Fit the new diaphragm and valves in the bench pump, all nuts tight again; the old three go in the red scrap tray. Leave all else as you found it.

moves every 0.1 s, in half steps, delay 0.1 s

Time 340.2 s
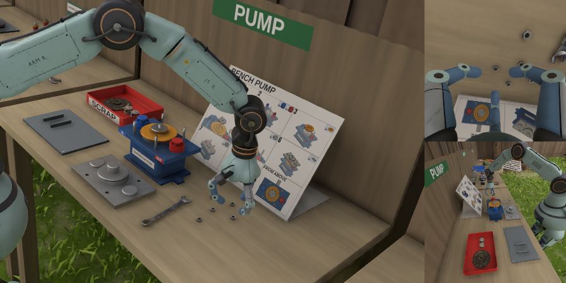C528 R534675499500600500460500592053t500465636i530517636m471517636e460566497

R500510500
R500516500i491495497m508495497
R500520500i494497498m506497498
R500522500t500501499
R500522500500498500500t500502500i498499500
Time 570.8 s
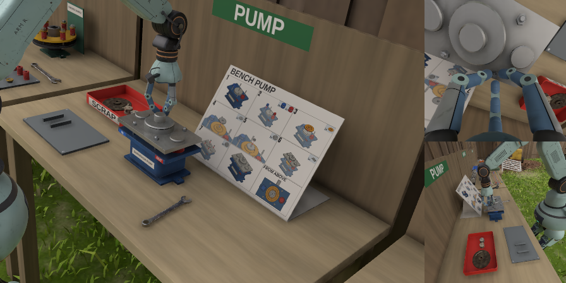C528 R480650571500600491419505559015t500485646i514507647m487508646e424542527

R500504500501392510500
R500508500499418506500
R500512500498448504500
R500510498500474502500
R500504498
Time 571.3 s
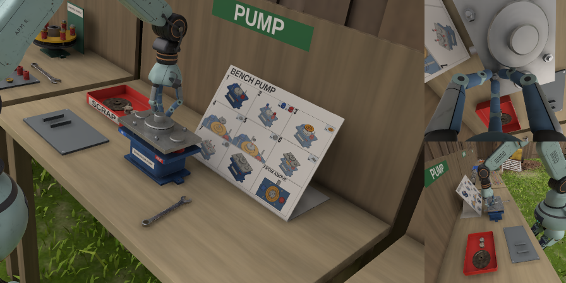C528 R480651571500600491400500508014t500485646i514507647m487507646e425542527

hold
Rm499501501
Rt500504500i495498500m502499501
R500502500500510500500
R500502500500518498500t500499500i495498500m503499501
R500502498500526498500i500500499m503498501
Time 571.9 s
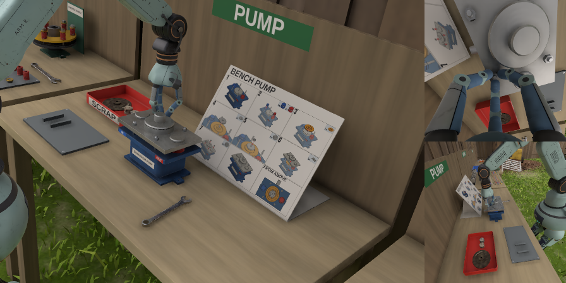C528 R480651571500600492401501513011t500486647i512507648m489506646e425542527

R500504500500540498500t500503499i496498498m501499499
R500504500499570494500t500507498i493496496m504497497
R500504498499598492500
R500502498499610492500i493496497
R500502500501614490500
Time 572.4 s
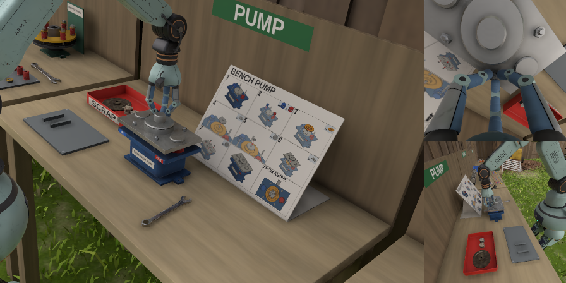C528 R480651571500600491440507580009t500486647i510506647m490506646e425542527

R500502500501614490500m504497498
R500502500501614490500
R500504500501614492500
R500504500501616492500i495497497m506497497
R500504498499616490500
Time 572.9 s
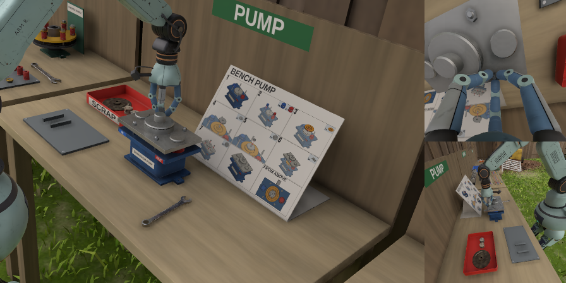C528 R480651571500600492530508595009t500486647i510506646m489507646e425542527

R500504498499614490500
R498504498501614492500i495497498m504496498
R498502498501614492500
R498502498501614490500
R498504500499614490500i494498498m506495497
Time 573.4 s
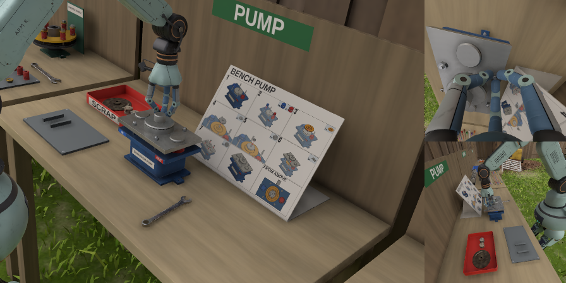C528 R480651571500600492599501512009t500488646i510506646m489507647e425542527

R498504500499614492500
R500504498501614490500
R498504498501614490500m505496497
R498504498501614492500
R498506498501614492500
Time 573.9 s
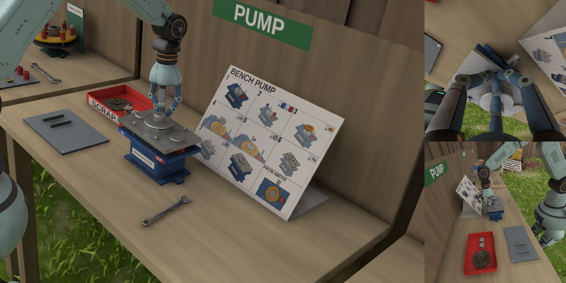C528 R480651571500600491568494427008t500488646i510507647m492507645e425542527

R498504500501616490500
R498504500499616490500
R498504500501614492500
R498504500501612490500
R498504500499604492500
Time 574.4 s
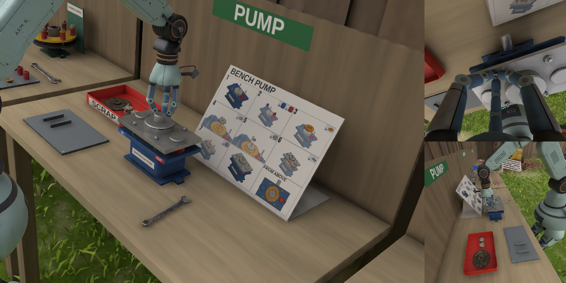C528 R480651571500600491462492408007t500488646i510507647m492507645e425542527

R498504500499570494500
R498504500500528498500
Ri493497496m501498499
hold
R498504500500500500500t500503499i495498498m501498500
R498498500500494500500t500501499i498499499m500499500
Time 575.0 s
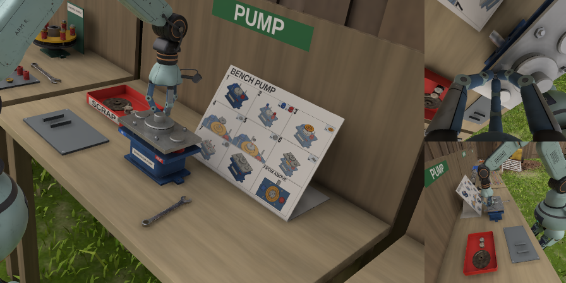C528 R480651571500600491444493417007t500488646i510507647m491507645e425542527

R498492500500482502500t500499500i501501500m499500500
R498492502499446506500t500498500i502501500m498501500
R498494500499410508500m499501500
R500496500499392508500t500498500i503501500m498501501
R500496500501390510500m498501501
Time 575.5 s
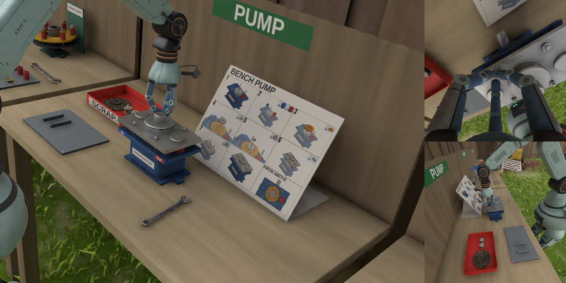C528 R479650571500600491491491401011t500486646i512508647m490507645e424542527

R500498500501390510500t500499500m497501501
R502500500499390510500
R500500500499390508500
R500500500499388510500
R500500500499388510500
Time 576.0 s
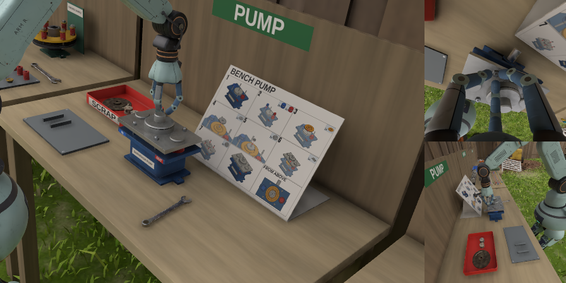C528 R480649571500600491587496451014t500485646i513508647m487508646e424542527

R500500500499388510500
R500500500499388510500
R500500500499388510500
R500500500501388510500
R500500500501390510500
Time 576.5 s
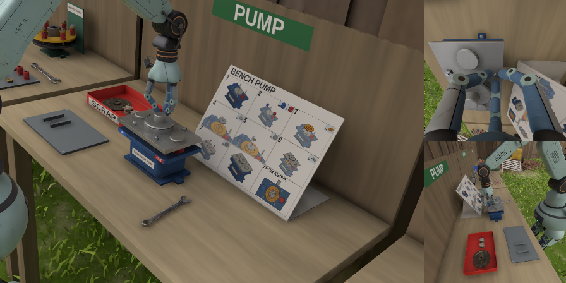C528 R480649571500600491591504541014t500485646i513508647m487508646e424542526

R500500500499390510500
R500500500499388508500
R500500500499390508500
R500500500499388510500
R500502500499388510500
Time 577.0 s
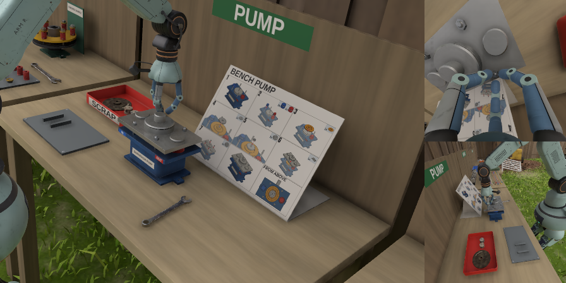C528 R480649571500600491511509599014t500485646i513508647m487508646e424542526

R500502500499388510500
R500502500499390510500
R500502500499388510500
R500504500501390508500
R500506500501392508500
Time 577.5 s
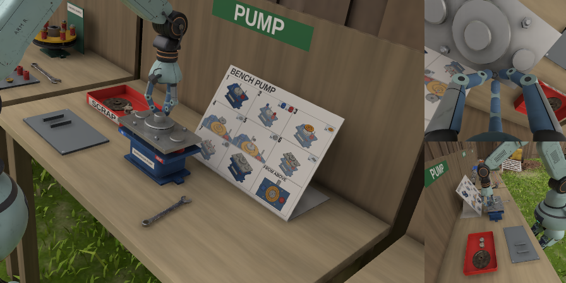C528 R480650571499600491419505558014t500485646i513508647m487508646e424542527

R500508500499420506500
R500512498498450504500
R500508500500474502500
Rm499500501
hold
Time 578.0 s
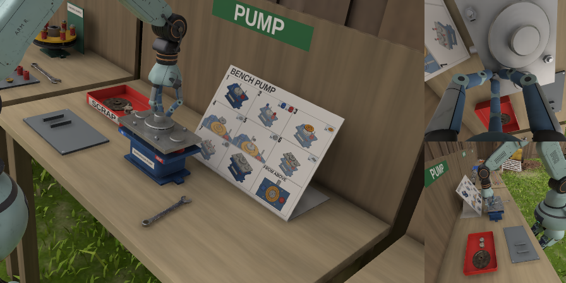C528 R480652571500600491400501508014t500485646i513508647m488507645e425542527

Rt500499501
Rt500504500i496497500m502499501
R500502498500508500500
R500504498500518500500t500503500i496497500m503498501
R500504500500528498500t500499500i500500499m503498501
R500504500500540496500t500503499i496498498m502498499
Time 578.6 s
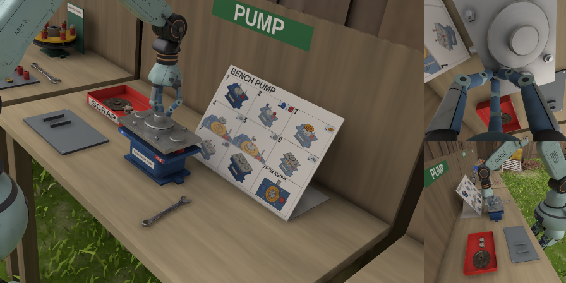C528 R480651571500600492402501519010t500486647i512507647m491506647e425542527

R500504498499568494500t500506497i493496496m503497497
R500504498499598492500
R500504498499612492500
R500504498501614492500i496496498
R500502498501614490500m504497498
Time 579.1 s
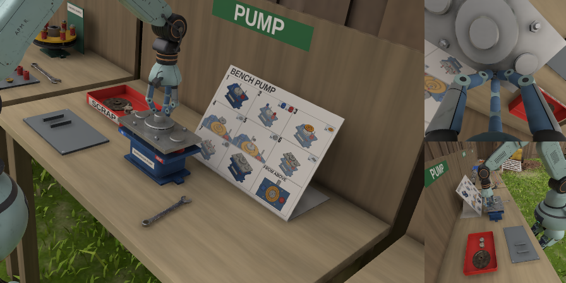C528 R480651571500600492448507585008t500487647i510507646m490506646e425542527

R498502498499616490500
R498504500501614492500
R500504500501614492500
R500504498501614490500
R498504498499616490500
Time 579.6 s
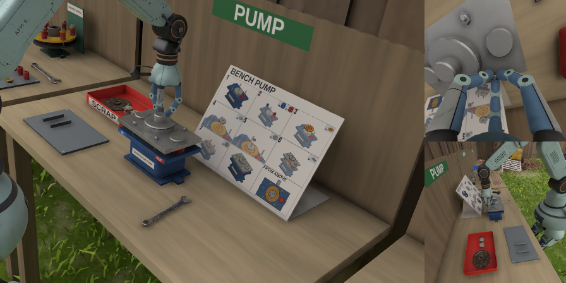C528 R480651571500600492539508592008t500487646i510506646m490506646e425542527

R498504498499614492500
R498504500501612492500
R498504500501612490500
R498504498501614490500
R498504498501614490500t500503499m506495497
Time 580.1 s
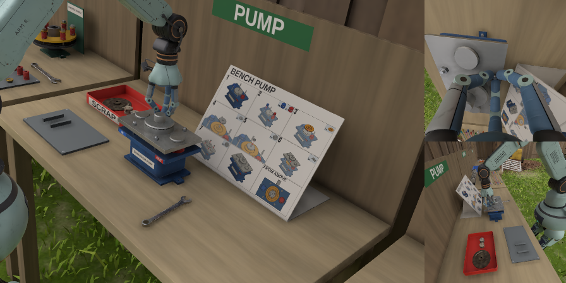C528 R480651571500600491599501512008t500488646i510505646m490507646e425542527

R498504500501614492500
R498504500501614492500
R498504500499614492500
R498506500499616490500i495498498m501497499
R498506500501616490500
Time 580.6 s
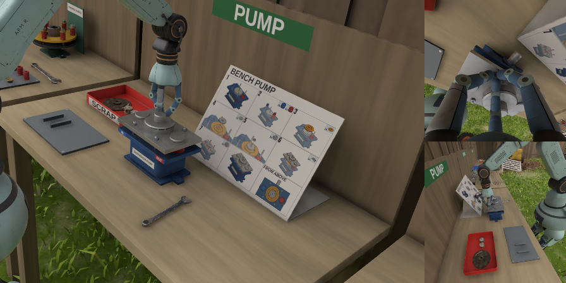C528 R480651571500600491560493421006t500488646i511506647m493505645e425542527

R498504500501614490500i494498497
R498504500501614492500
R498506500501616490500
R498506500501608490500
R498506500499566494500
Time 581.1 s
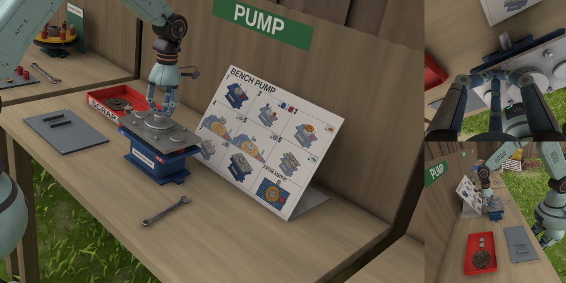C528 R480651571500600492453493412005t500488646i509505645m493505645e424542527

R500506500500526500500t500504498i497499499m500496499
hold
hold
R498500500500496500500t500502499m500498499
R498494500500484502500t500501500i499500500m501500500
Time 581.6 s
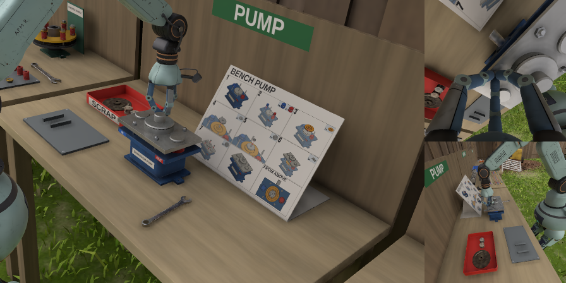C528 R480651571500600492444493417004t500489646i509504645m492504644e425542527

R500492500498456504500t500498500i501500500m500502500
R500494500499432506500t500497501i502501500m499503501
R500496502501420506500t500496501m497503501
R500496502501418506500i503502501m496502502
R500500500499416508500i502502501
